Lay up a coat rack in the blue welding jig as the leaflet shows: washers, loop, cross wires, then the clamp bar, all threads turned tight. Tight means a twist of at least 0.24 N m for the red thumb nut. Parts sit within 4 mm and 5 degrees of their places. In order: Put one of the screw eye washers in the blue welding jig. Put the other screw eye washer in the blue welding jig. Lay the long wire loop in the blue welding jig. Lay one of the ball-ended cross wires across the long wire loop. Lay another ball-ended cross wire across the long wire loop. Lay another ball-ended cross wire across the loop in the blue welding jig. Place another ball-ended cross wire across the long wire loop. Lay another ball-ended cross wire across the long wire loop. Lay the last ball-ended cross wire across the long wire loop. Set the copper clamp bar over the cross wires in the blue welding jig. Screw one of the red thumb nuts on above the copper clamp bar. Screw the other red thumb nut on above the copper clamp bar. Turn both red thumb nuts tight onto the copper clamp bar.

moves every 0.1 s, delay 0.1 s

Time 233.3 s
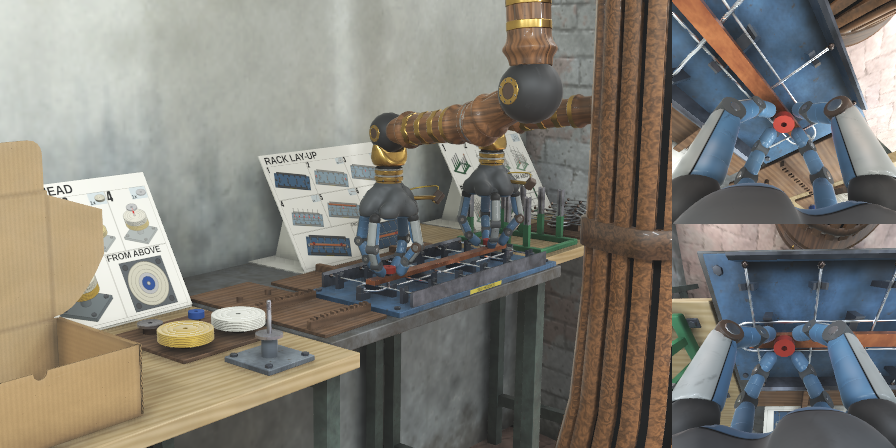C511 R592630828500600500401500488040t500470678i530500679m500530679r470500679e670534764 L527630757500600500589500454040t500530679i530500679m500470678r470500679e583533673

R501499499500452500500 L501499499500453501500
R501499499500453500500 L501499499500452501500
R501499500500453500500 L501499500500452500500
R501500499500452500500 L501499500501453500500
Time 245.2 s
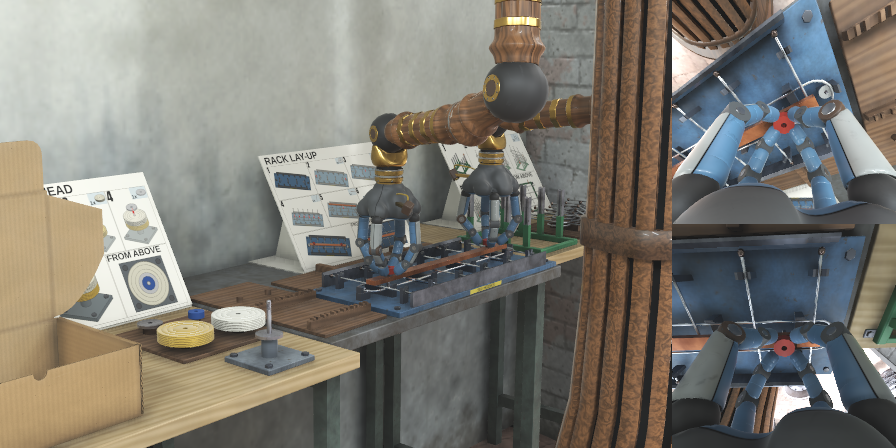C511 R591629827500600500600500510034t500474677i526499677m501527678r474501677e670534763 L527630757500600500453500412023t500521677i521499677m498478678r478502677e576533669

R501500499500454500500t500497501i503501501m499502501 Lt498484491
R501499500500454500500t500497501i503501502m499502501r497500502 Lt498484491m514526484r525484484
R502499499500454500500 Lt498484491
R502499499500455500500m500502501 Lt498484491m515526484
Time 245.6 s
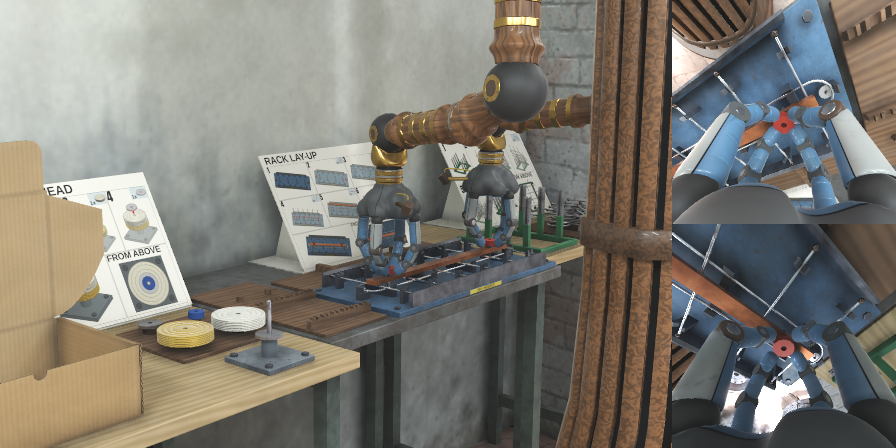C511 R591629827500600500570500572038t500471678i529500678m500529678r471501678e670534764 L527630757500600500453500411023t500521677i521499677m498478678r478502677e576533669

R501500499500455500500m500501500 Lt498484491
R501500500500454500500t500499500m500501500 Lt498484491
R501499500500454500500 Lt498484491
R501499500500454500500 Lt498484491
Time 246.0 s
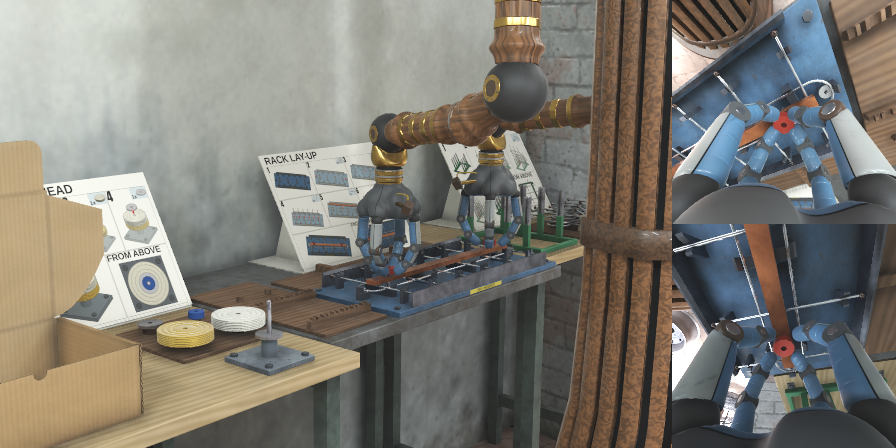C511 R591630827500600500507500600040t500470679i530500679m500530679r470501679e670534763 L527630757500600500454500411023t500521677i521499677m499478678r478502677e576533669

R501499499500454500500 Lt498484491
R501499499500454500500 Lt498484491
R502499500500454500500 Lt498484491
R502500500500454500500 Lt498484491
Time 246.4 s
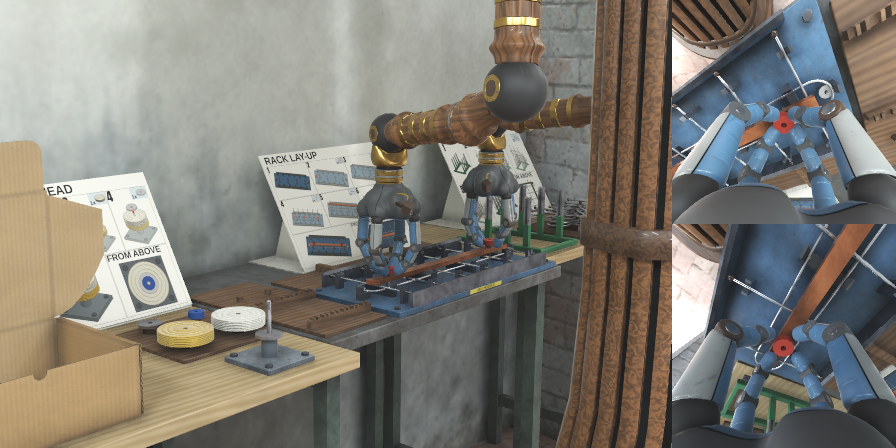C511 R591629827500600500441500580041t500470679i530500679m500530679r470501679e670534763 L527630757500600500454500411023t500521677i521499677m499478678r478501677e576533669

R501500499500462500500 Lt498484490m516526483
R501499499500480500500 Lt498484490
R501499500500494500500 Lt498484491
Lt498484491
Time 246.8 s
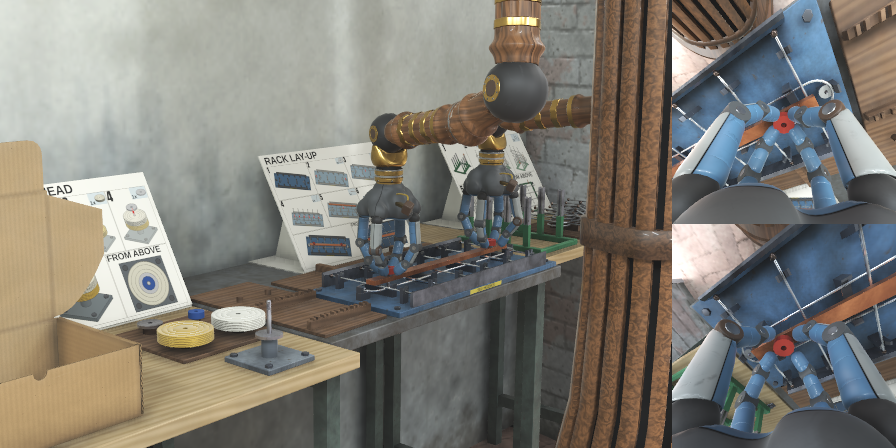C511 R592629827500600500412500547041t500470679i530500679m500530679r470501679e671534763 L527630757500600500454500411023t500521677i521499677m499478678r479501677e576533669

Lt498484491
R501499499500501500500t500504500i495500500m500496500r505499500 Lt498484491
R501499500500503500500t500509500m500495500r506499500 Lt498484491
R501499500500507500500t500504500i495500500 Lt498484491
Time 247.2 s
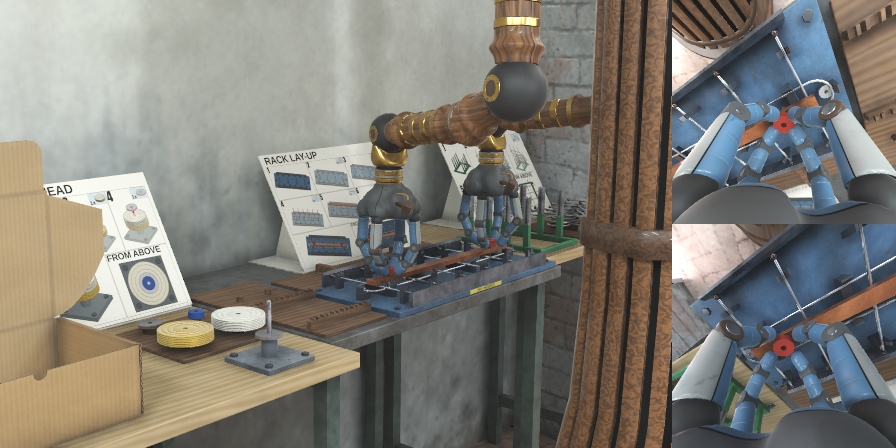C511 R591629827500600500412500548037t500472679i528500679m500529679r472500679e671534764 L527630757500600500454500411023t500521677i521499677m499478678r479501677e576533669

R502499500500512500500t500504500i494500500m500495500r506500500 Lt498484491
R501500500500520500500t500499500m500495500 Lt498484491
R501500499500532500500t500503499i496500498m500497499r504500498 Lt498484491
R501500499500540501500t500510495i485501492m500487493r514499492 Lt498484491
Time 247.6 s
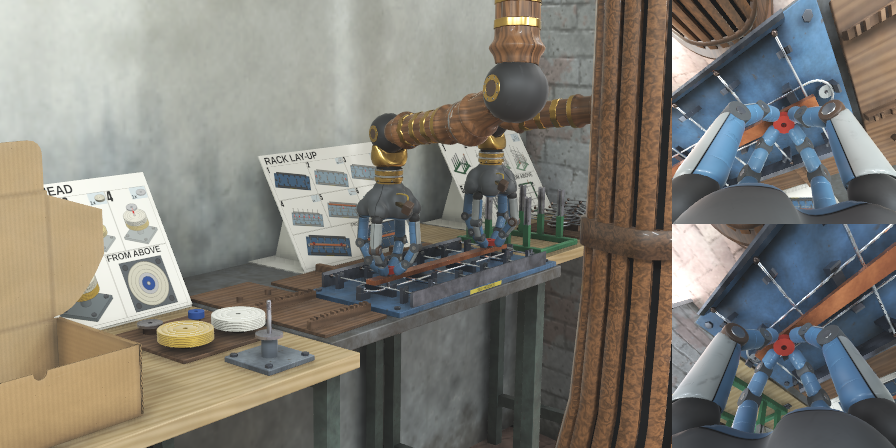C511 R591629828500600500427500568030t500474679i525500680m500524679r476501680e670534764 L527630757500600500454500411023t500521677i521500677m499478678r478501677e576533669

R501500499500543501500t500518490i476501484m500478486r524499484 Lt498484491
R501499500500537500500t500519489i473501483m499474483r528498482 Lt498484491m514526484
R501498500500520500500t500515492i477504486m496478487r524495486 Lt498484491
Rt500517490i474507484m492476485r524492485 Lt498484491
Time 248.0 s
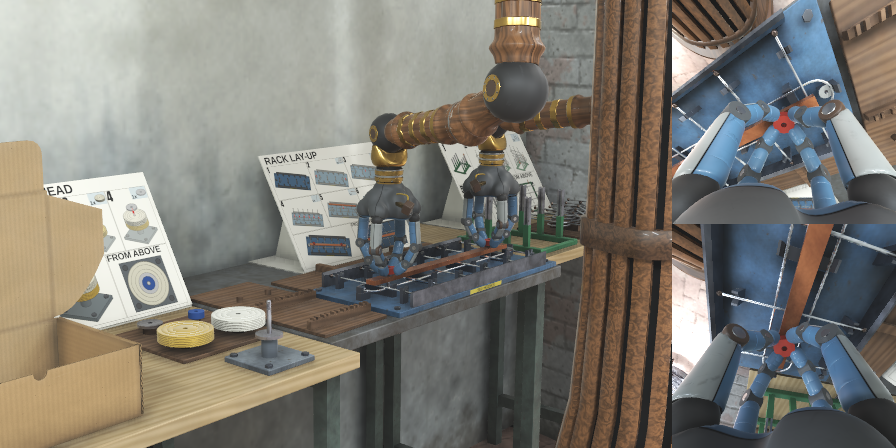C511 R592630827500600500474500597023t500478677i522495678m506521677r481506677e670534764 L527630757500600500454500411023t500521677i521500677m500478678r478501677e576533669

Ri474509484m490476485r523490486 Lt498484491
Rm489476485r522489486 Lt498484490
R500498500501508500500i474510484 Lt498484490
R500498500501524500500i474511484m488476485r523488486 Lt498484490
R500497500500531500500 Lt498484491
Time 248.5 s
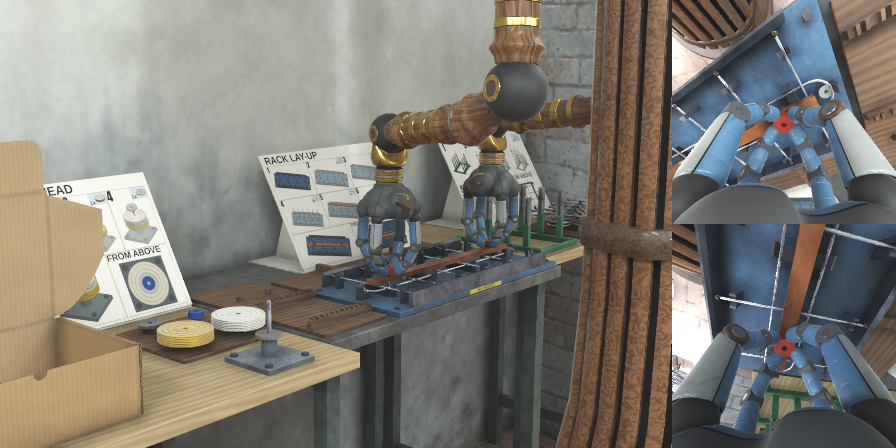C511 R592630827500600500479500598023t500478677i522495678m506521677r481506677e670534764 L527630757500600500454500411023t500521677i521500677m499478678r478501677e576533669

R500498500500520500500t501517490i474513484m486476485r523486486 Lt498484491
Rt501517490i474514484m485476485r522484486 Lt498484491
Rt501517490i474516483m484476485r522482485 Lt498484491
Lt498484491
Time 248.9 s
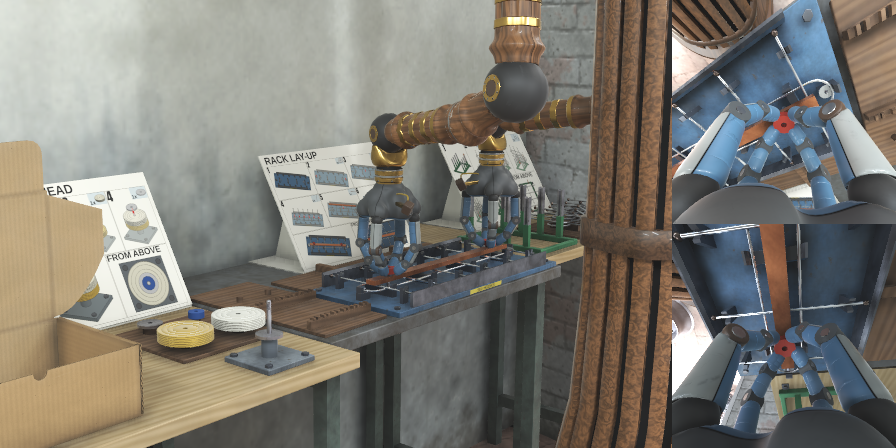C511 R592630827500600499506501600023t500478677i522495678m507521677r481507677e670534764 L527630757500600500454500411023t500521677i521500677m499478678r478501677e576533669

Rt501518490i474517484m483476485r523481485 L501499499500500500500t498484491
Rt501518490i475518484m482476485r523480485 Lt498484490
Rt501518490i475519484r523479485 Lt498484491
Rt502518490m481476485 Lt498484491m514525484
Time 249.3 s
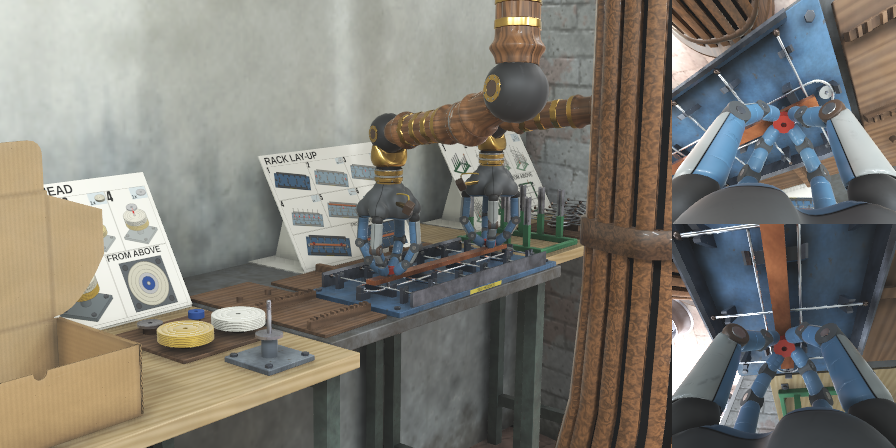C511 R592630827500600499505500600024t500478678i522495677m506521677r480507677e670534764 L527630757500600500455500410023t500521677i522500677m500478678r479500677e576533669

Rt502518489r524479484 L501499500500500500500t498484491
Rt502518489i475519484m481476485 Lt498484491
Rt502518489m480476484 Lt498484491r524486485
Rt502518489 Lt498484491i475513484
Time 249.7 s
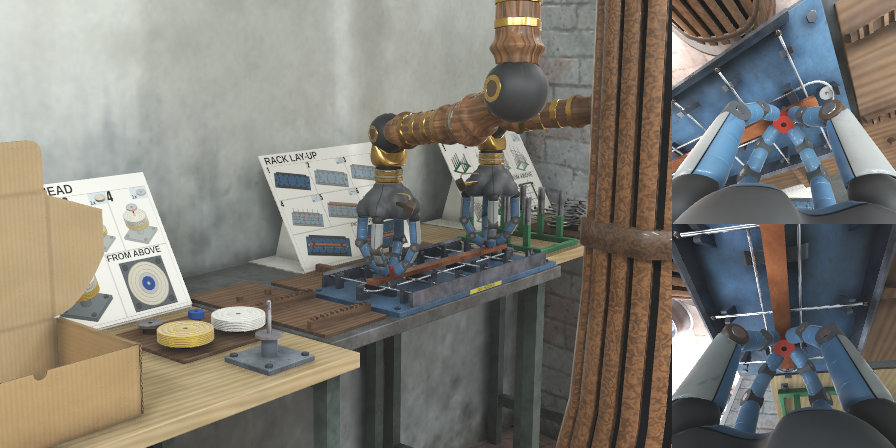C511 R592630827501600500505500600024t500478678i522495677m505521677r480506677e670534764 L527630757500600500457500410023t500522677i522500677m501478678r479499677e576533669

Rt502515491i479514487m486479487r521485487 Lt499487493i478508487m507521487r520492488
R501497500t501506497i492504496m496492496r508496496 L502499499500505500500t500495497i492504496m504508496r508496496
Rt500499500i501500500m500501500r499500500 L502499498500507500500t500501500i500501500m500499500r499500500
Rt500499500 L502499498t500501500i501501500r499499500
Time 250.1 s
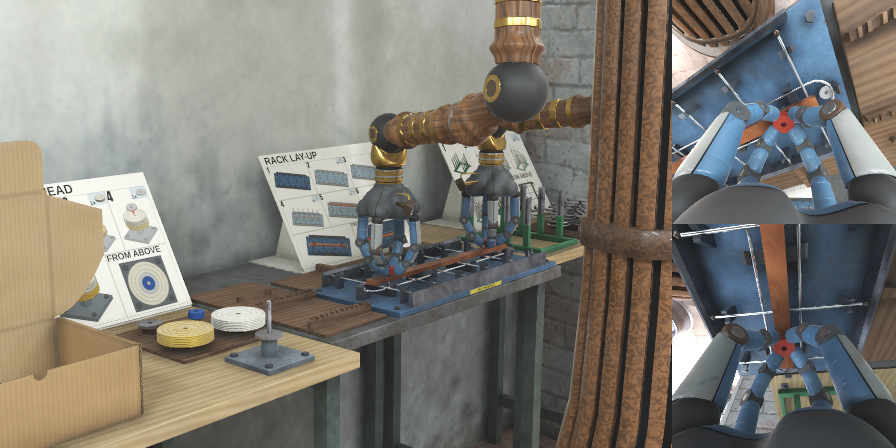C511 R592630827501600500505500600025t500477678i522494678m506521677r480507677e670534764 L527630757500600500455500411025t500522677i522499677m499478678r478501678e576533669

Rt500499500i502501500m499502500r498499500 Lt500502500i502501500m502498500r499498500
Rt500499500i502501500m499502500r498499500 Lt500502500i503501500r499498500
Rt500496499i505502500m499506500r494498500 Lt500505500i506501500m502495499r495498499
Rt500491499i509504500m497509501r490496500 L501499500500501500500t500508501i508500501m501491500r491499500
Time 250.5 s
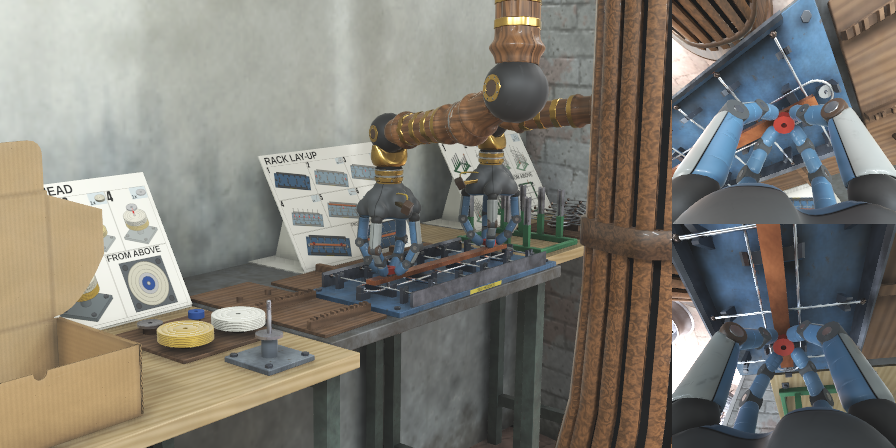C511 R592629828500600500507500600030t500474678i525495678m506524677r477506678e670534764 L528630757500600500452500412030t500525677i525500678m500475678r475500678e576533669

Rt500492500m496508501r491496500 Lt500507501i507500501m501490500r490499500
Rt500496501i506503501m496506501r494496501 Lt500505501i505500501m500494501r494500501
hold
L501499499
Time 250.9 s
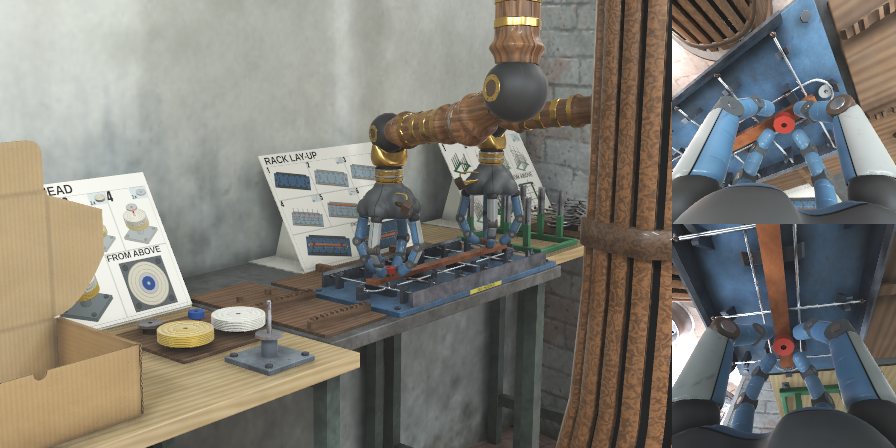C511 R592629828500600500508500600047t500466678i533499678m501532678r467501678e670534764 L528630757501600500451500413047t500533679i532500679m501466678r466499678e576533669

R501499499r499499500
Ri500501500 L501498499m499501500
R501498500
R501492500 L501494500
R501486499501500501500 L502488499
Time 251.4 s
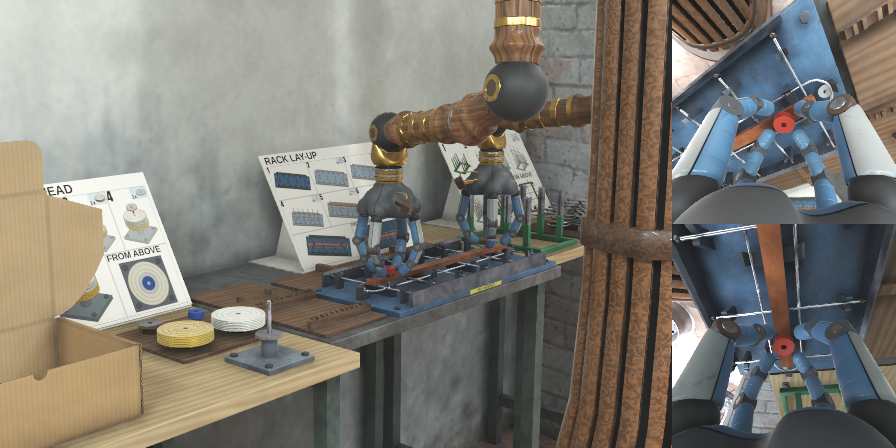C511 R592629828500600500507500600047t500466679i533500679m501533678r466500678e670534764 L528629757501600500451500413047t500533679i533500679m500466679r466499679e576533669

R504479498503496502500 L502480497501497501500
R507474498504491503500 L502475494503493502500
R510473498506487503500 L503473491505489503500
R511476497508485504500 L504475489507487503500
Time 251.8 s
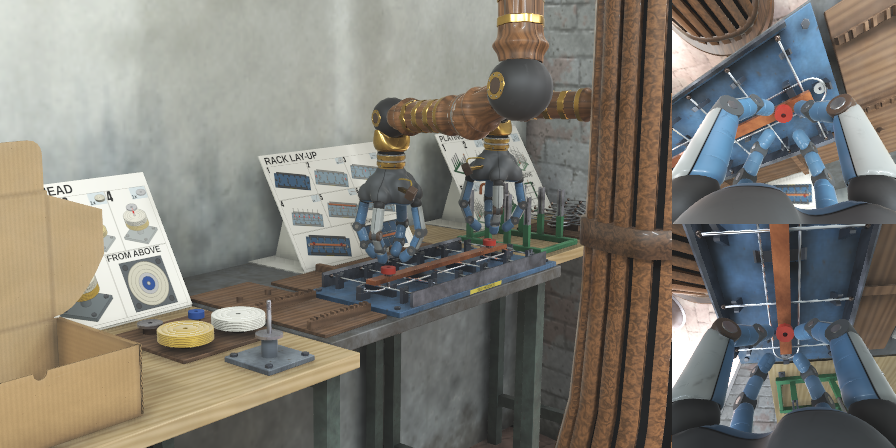C511 R593619827497600504499496600047t500466679i533500679m501533678r466500678e674535759 L528620756498600503458502409047t500533679i533500679m500466679r466499679e577532664

R512478497508484504500 L504476488508486504500
R512478498508483504500 L504477488507485504500
R512478498508483505500 L504477489507485503500
R512479498508484505500 L504477489507485503500
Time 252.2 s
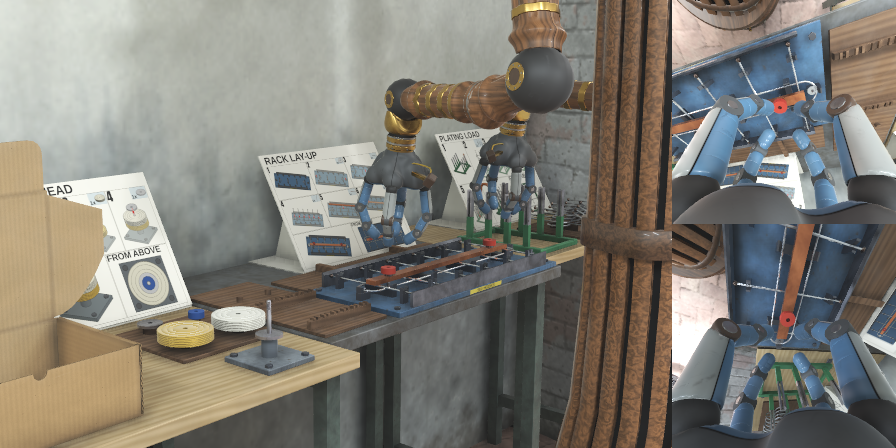C511 R598609826488598515475483595047t500466679i533500679m501533678r466500678e683535749 L529610751491599513478510403047t500533679i533500679m500467678r466499679e582528652

R512480498508485504500 L504479489507486503500
R510482499508486504500 L504482491506488503500
R508486499506490503500 L503486493505491503500
R505491499503494502500 L502491496503495502500
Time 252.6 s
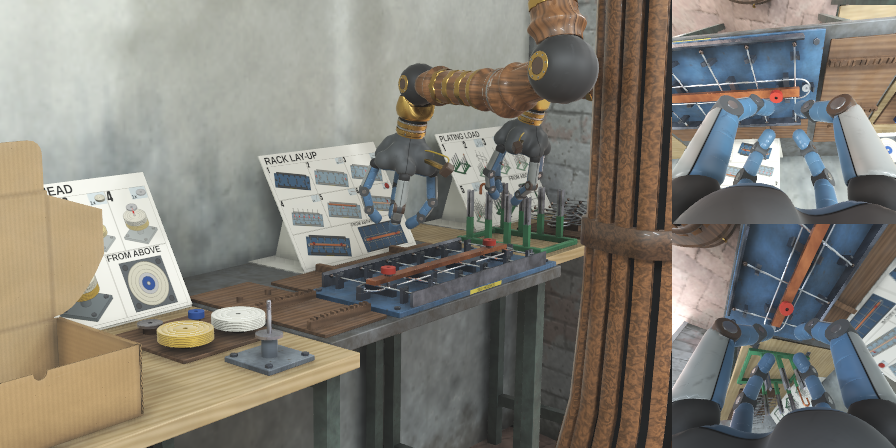C511 R602601826478595522456470585047t500466679i533500679m501533678r466500678e692534740 L530601747484597520497519402047t500533679i533500679m500467678r466499679e589523643

R502496499501497501500 L501496498
R501499500 L500499499500499500500
R501500500
hold
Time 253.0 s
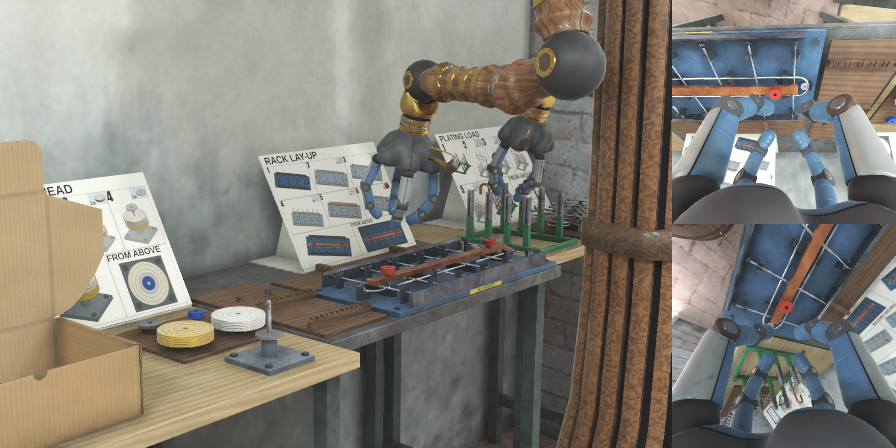C511 R602599826476594523453469583047t500466679i533500679m501533678r466500678e694534738 L530599746482596521500521402047t500533679i533500679m500467678r466499679e592522641

hold
hold
hold
hold
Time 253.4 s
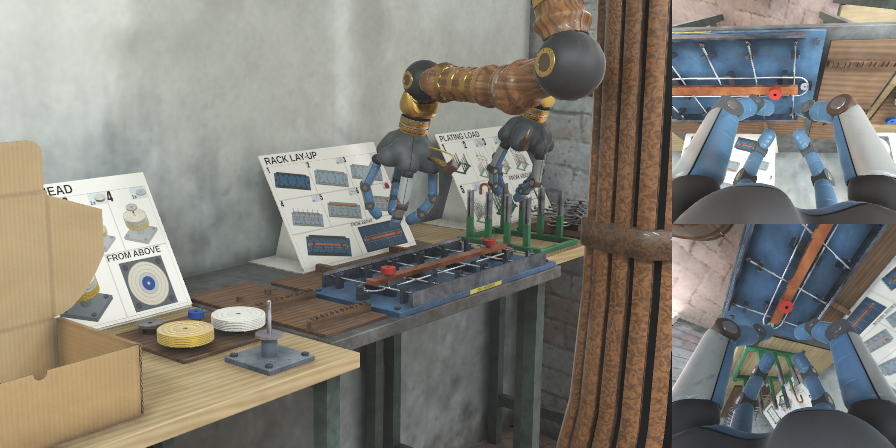C511 R602599826476594523453469583047t500466679i533500679m501533678r466500678e694534738 L530600746482596521500521402047t500533679i533500679m500467678r466499679e592522641

hold
hold
hold
hold
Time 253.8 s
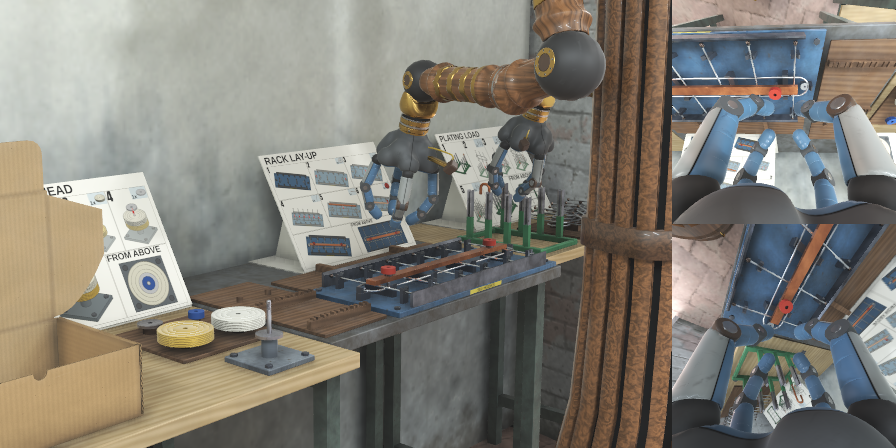C511 R602599826476595523453469583047t500466679i533500679m501533678r466500678e694534738 L530600746482596521500521402047t500533679i533500679m500467678r466499679e592522641

hold
hold
hold
hold
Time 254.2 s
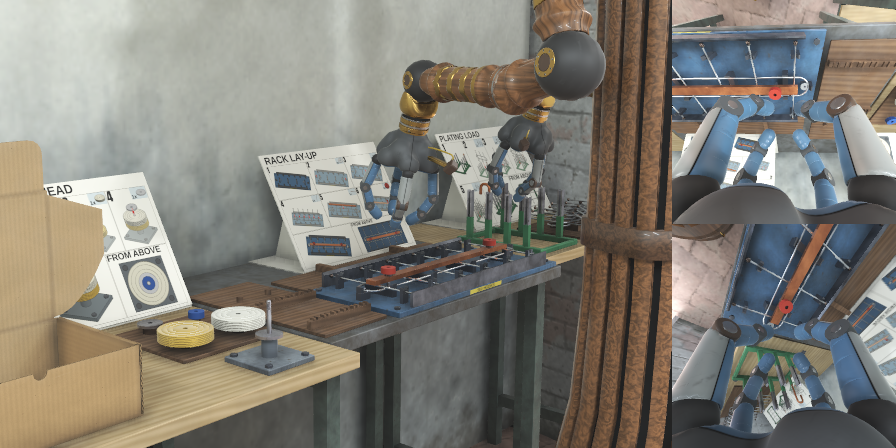C511 R602599826476595523453469583047t500466679i533500679m501533678r466500678e694534738 L530600746482596521500521402047t500533679i533500679m500467678r466499679e592522641

done
